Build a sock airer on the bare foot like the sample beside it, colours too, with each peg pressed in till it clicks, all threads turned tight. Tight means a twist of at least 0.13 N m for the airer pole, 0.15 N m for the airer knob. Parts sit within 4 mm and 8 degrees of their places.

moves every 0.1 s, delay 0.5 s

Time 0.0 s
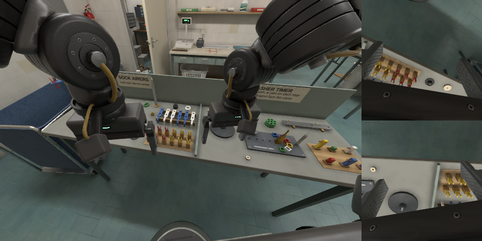C543 R532575309500600500400500491110e595498312 L469565291500600500400500491110e405482285

hold
R500498500 L500498500
R500494500e500495500 L500494500e500495500
R500489500e500489500 L500489500e500489501
R500484500e500483501 L500484499e500483501
R500479499e500479500 L500479499e500479500
R500474499e500476498 L500474500e500476498
R500473500e501475498 L500473500e499476497
R500476500e500477499 L500476500e500477499
R500477500e500477499 L500477500e500478499
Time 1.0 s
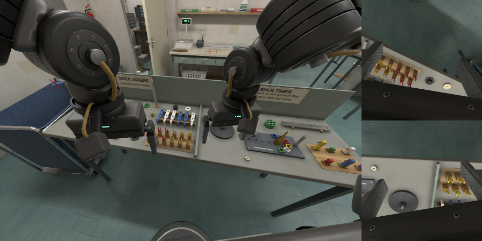C543 R532575309500600500400500491110e595498311 L469564291500600500400500491110e405483285

R500479500e500479500 L500479500e500479500
R500479500e500479500 L500479500e500479500
R500480500e500480501 L500480500e500479501
R500479500e500479500 L500479500e500479500
R500479500e500479500 L500479500e500479500
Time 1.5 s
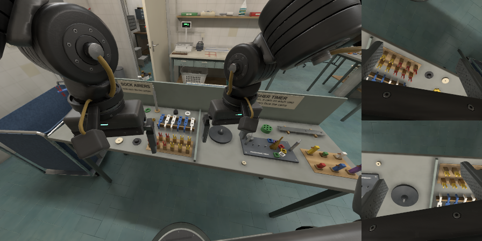C543 R532574309500600500400500491110e595496311 L469563291500600500400500491110e405482284

R500479500e500479500 L500479500e500479500
R500479499e500479500 L500479499e500479500
R500480500e500480501 L500480499e500479501
R500478500e500479500 L500479500e500479500
R500479500e500479500 L500479500e500479500
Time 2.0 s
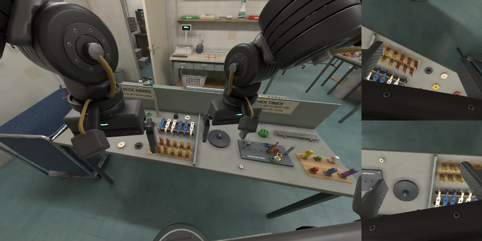C543 R532574309500600500400500491110e595496311 L469563291500600500400500491110e405482284

R500479500e500479500 L500479500e500479500
R500480500e500480501 L500480500e500479501
R500478500e500478500 L500478500e500479500
R500479500e500479500 L500479500e500479501
R500483499e499481502 L500483500e501480502
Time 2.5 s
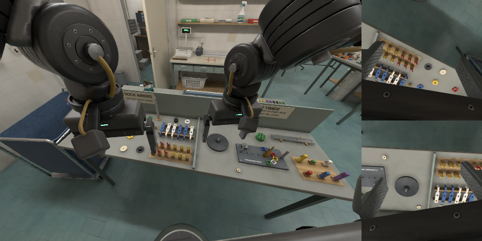C543 R532574309500600500400500491110e595497311 L469563291500600500400500491110e405482284

R500489499e499486503 L500489500e501484504
R500495500 L500495500
hold
hold
hold
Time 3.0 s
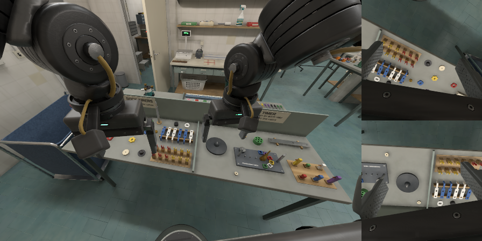C543 R532574309500600500400500491110e595497311 L469563291500600500400500491110e405482285

hold
hold
B502500505
B505500515
B509500527
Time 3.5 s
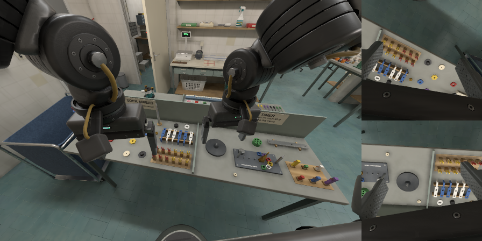C543 R532576309500600500400500491110e595498311 L469565291500600500400500491110e405482285

B513500539
R497500502 L497500502 B517501549
R497500502 L497500501 B520501559
R497500501 B522501565
B524502572
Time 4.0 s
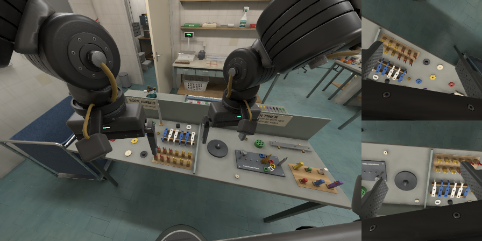C543 R532575309500600500400500491110e595498311 L469564291500600500400500491110e405482286

L499500499 B526502576
B526502575
B526502576
B525502574
B524502569
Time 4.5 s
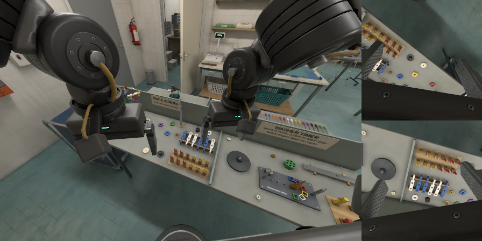C543 R532575309500600500400500491110e594498312 L468564291500600500400500491110e404482285

B521502563
B518501553
B516501545
L502499498 B512501535
B508501524
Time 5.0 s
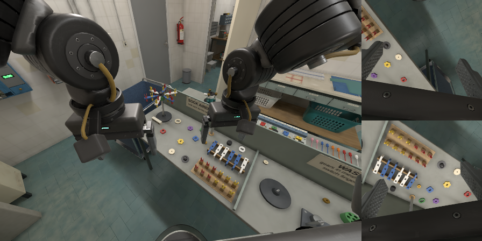C543 R532576309500600500400500491110e594498311 L468565290500600500400500491110e405482285

B504501511
R503499498 L502499498
hold
hold
L500500500
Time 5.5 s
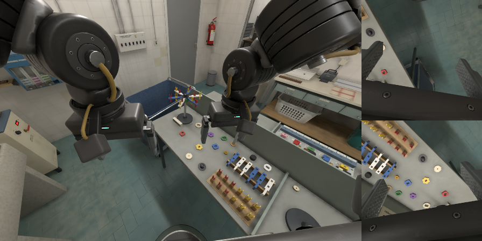C543 R532575309500600500400500491110e595497310 L469565290500600500400500491110e406482285

hold
hold
R499500500
hold
hold
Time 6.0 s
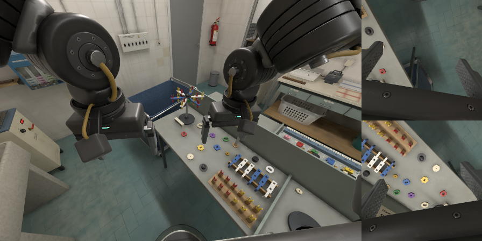C543 R532575309500600500400500491110e594498312 L469564291500600500400500491110e404482286

hold
R509507509500508500460e508499496 L487505506500494500500 B500500500
R518515520500516500460e516498491 L471511513500488500500
R528523532500522500460e522502491 L456518521500483500500
R534527539500525500460e524509494 L447521525500479500500
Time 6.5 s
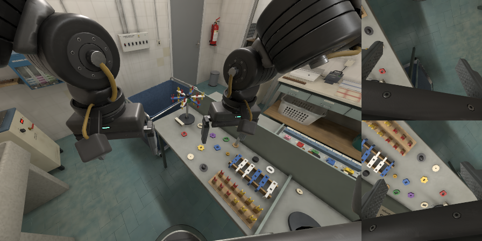C543 R532575309500600500400500491110e595498311 L469564291500600500400500491110e405482285

R539529542500526500461e525519500 L442523527500477500500
R540530542500525500500e524525504 L442523527500477500500e460520486
R540531542501524500500 L443522526500477501500e466514482
R541531542501525499500 L442522526501476501500e471513481
R541531542501525499500 L442522526501476501500e472518486
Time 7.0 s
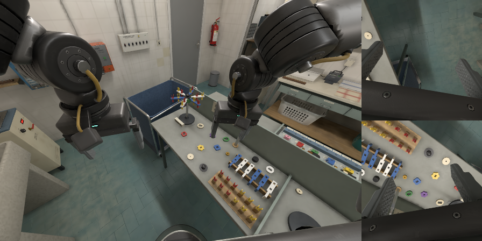C543 R541583319500600500401500514076e600498309 L456570297500600500404500473110e396487286

R540531542501525500500 L442522527501477501500e473522490
R539531543501525500500 L446521525501479501500
R538530543500524499500 L454518522500482501500
R540531543500524499500 L468512516500487501500
R540531542501524500500 L480507510501492501500
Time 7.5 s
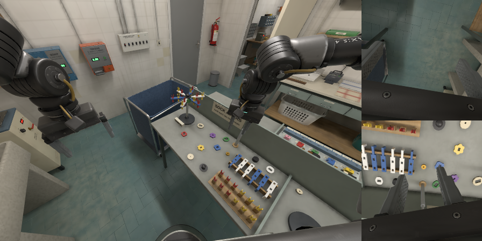C543 R564600342500600499420500560044e613513311 L423583312500600499426500433110e372499278

R540531542501525500500 L492502505
R540530541501525500500 L498499501
R535527537501522500500 L500499500500499500500
R529523532501519499500
R518516524501513499500 L499500500500500500500
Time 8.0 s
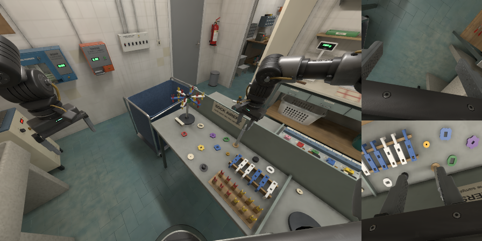C543 R585616364500600499453501588044e616526315 L403591321500600499447499415110e365509275

R510510515501508500500
R505504507501504500500
L501499499
hold
hold
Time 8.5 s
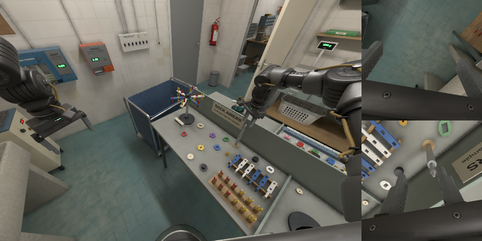C543 R602629381500600499487501599044e609538323 L402591322500600500448500414110e364509275

hold
hold
R500511502
R501523504
R502534503
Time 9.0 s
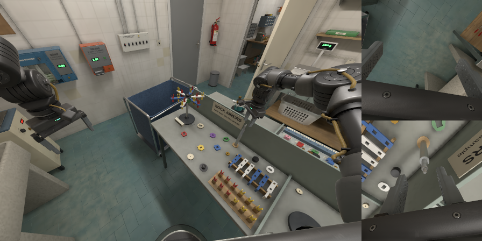C543 R603630383500600500491500600044e608540324 L402591322500600500448500414110e364509276

R501537502
R500537500
R500532500
R500523500
R500514500
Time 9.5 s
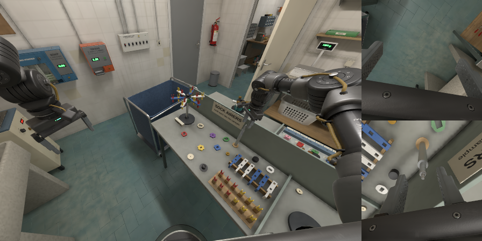C543 R603638384500600500491500600044e606545326 L402591322500600500448500414110e364509276

R499506500
hold
R500500500
hold
hold
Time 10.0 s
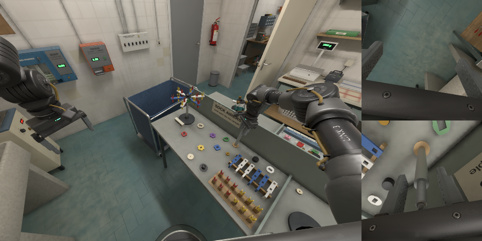C543 R603652384500600500491500600044e604555327 L402591322500600500448500414110e364509276

R500500499500500500460
R500500499500500500460
R500499500500500500460
R500499500500500500471
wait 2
R500494500
R500484500
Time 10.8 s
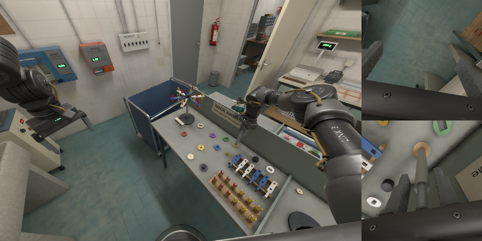C543 R603653384500600500491500600029e604556327 L402591322500600500448500414110e364509276

R500471500
R499459500
R496452493
R490450483
R482459470
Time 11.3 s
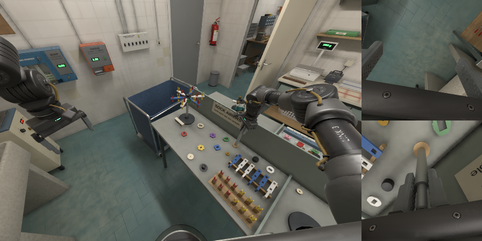C543 R603651384500600500491500600019e604554327 L402591322500600500448500414110e364509275

R475474458
R474487455
R477493461
R482496471
R486498480
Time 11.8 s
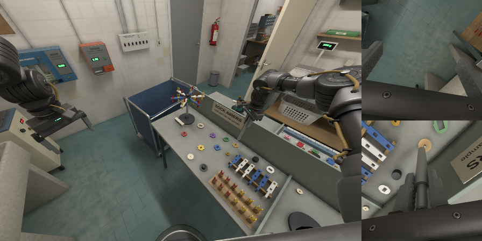C543 R599628378500600501491500600019e613537321 L402591322500600500448500414110e364509275

R491499487
R495499493
R498499497
hold
hold
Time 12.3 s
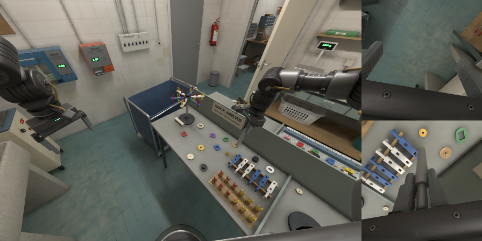C543 R589624360500600500491500600019e622534314 L402591322500600500448500414110e364509276

hold
B500500497
B500500488
B500500474
R502500499 L502500500 B500500460
R504500499 B500500449
R504500499 L504499501 B500500440
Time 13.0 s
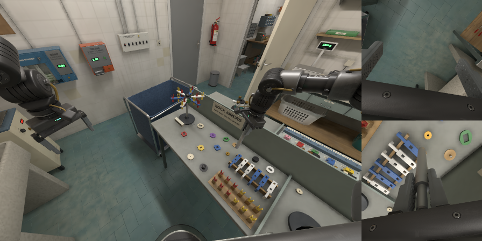C543 R587624359500600500491500600019e622534313 L402591322500600500448500414110e364509276

B500500433
B500500427
R500499499 B500500426
B500500425
B500500429
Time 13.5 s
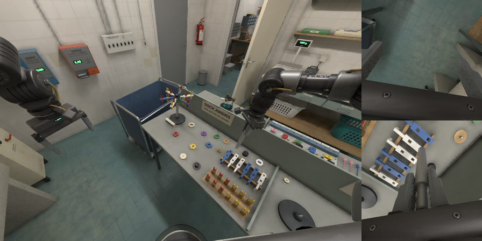C543 R588624358500600500491500600019e623534313 L403591322500600500448500414110e365509276

B500500436
B500500444
B500500454
B501500465
R497498500 L497500499 B501500478
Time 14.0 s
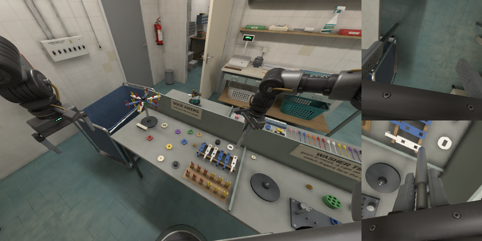C543 R588624358500600500491500600019e623534313 L403591322500600500448500414110e364509276

hold
R497499501 L498500499
L498500498
R499499499
hold
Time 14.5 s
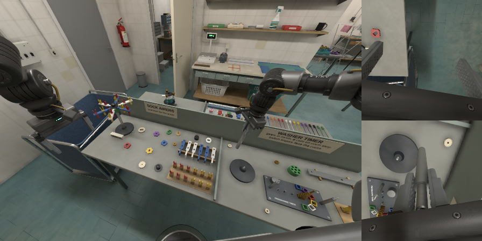C543 R588624358500600500491500600019e623534312 L403591322500600500448500414110e364509277

hold
hold
hold
hold
hold
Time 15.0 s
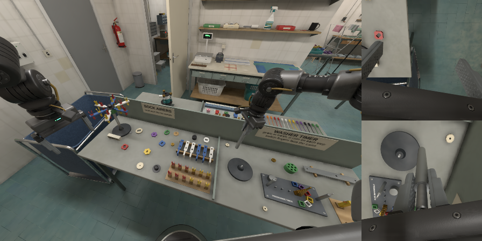C543 R587624359500600500491500600019e622534313 L402591322500600500448500414110e364509276

R505501487500492500500
R511504472500483500500
R517507457500473500500
R519509450500469500500
R516517459500475500500
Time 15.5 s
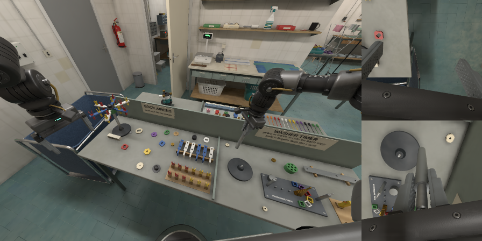C543 R587624359500600500491500600019e622534313 L402591322500600500448500414110e364509275

R509525474499484500500
R503524490499493500500
R500518498
R499511501
R500505500
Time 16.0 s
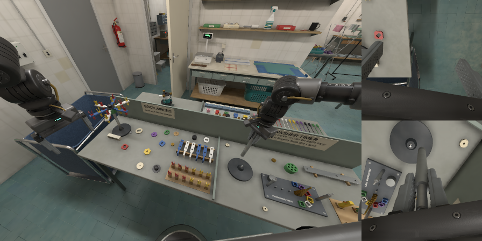C543 R593627343500600501458500591019e633536303 L402591322500600500448500414110e364509275

hold
hold
hold
hold
hold
